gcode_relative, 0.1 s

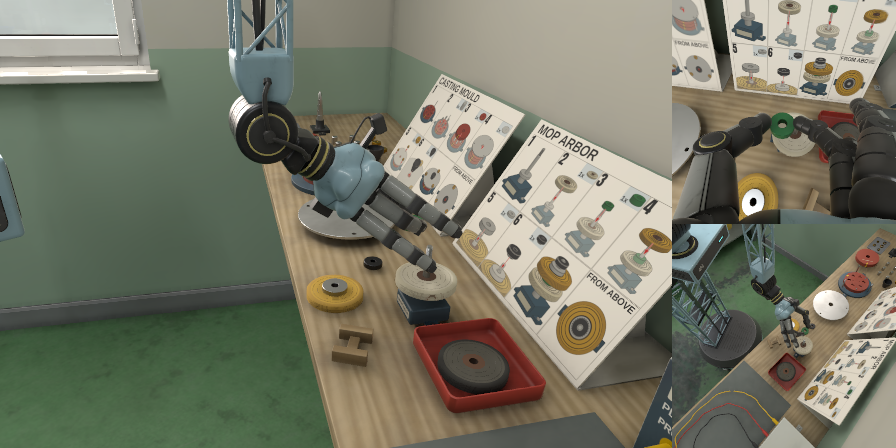R 682 -145 1020, 76 -30 -58, -36 -93 0, 28, tips 0 -29 176, 30 94 177, 0 23 177, -30 100 175. Base. Camera 137 -635 1372, 56 69 -45, 78 -62 2

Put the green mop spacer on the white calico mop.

G91 G1 X1.9 Y-7.3 Z-5.2 A0.0 B0.1 C1.3 S13.4
